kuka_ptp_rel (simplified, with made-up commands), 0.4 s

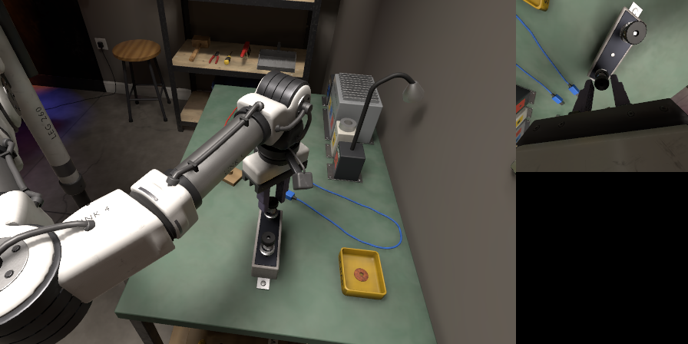R joints 36 88 -83 109 91 -97 -74, 689 152 957, 0 1 -100, -54 -84 -1, 31. Torso joints 658. Base. Camera 782 -235 1408, -22 69 -69, 94 35 4

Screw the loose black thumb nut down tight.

PTP_REL {A1 -0.16, A2 -0.22, A3 0.04, A4 -0.12, A5 -0.18, A6 -0.40, A7 -10.18}
SET_torso({t1 1.0})
